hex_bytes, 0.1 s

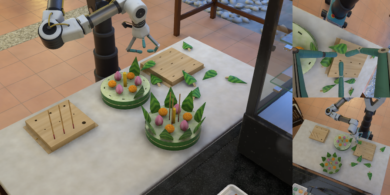R -14 942 1542, 12 94 31, 82 -27 51, 28, tips 0 -20 168, 18 10 168, -18 10 168. Base. Camera 1056, -1 62 78, 100 1 0

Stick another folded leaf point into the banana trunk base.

7E37987E596D7EE6DED74800800800800800800800800800800800800
